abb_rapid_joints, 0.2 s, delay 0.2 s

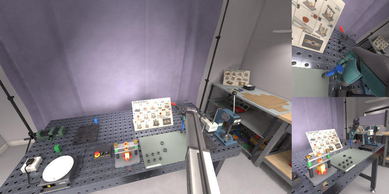R joints 21 89 273 1 -52 -1, 859 -297 997, -1 0 -100, 94 -35 -1, 21, tips 15 27 122, 23 64 123, 6 63 123, -9 31 78, -18 32 70. Torso joints 712. Base. Camera 45 159 1720, 88 -11 -47, -12 -99 0
MoveAbsJ [21.3,89.0,273.0,0.9,-52.4,-1.3], vmax, fine, tool0;
g_MoveTo 20.8;
Set_thumb [15.1,27.4,121.8];
Set_index [23.3,63.7,123.0];
Set_middle [6.4,62.7,122.8];
Set_ring [-8.6,31.1,77.9];
Set_little [-18.3,32.4,70.1];
Set_torso [711.9];
Set_base [0.0,0.0,0.0];

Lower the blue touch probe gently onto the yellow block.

MoveAbsJ [21.3,89.2,273.7,0.9,-52.6,-1.3], vmax, fine, tool0;
g_MoveTo 4.8;
Set_thumb [16.1,40.4,118.8];
Set_index [22.3,57.9,121.8];
Set_middle [5.6,54.8,119.9];
Set_ring [-8.5,29.4,71.3];
Set_little [-16.3,30.5,62.9];
Set_base [0.1,-0.2,0.0];
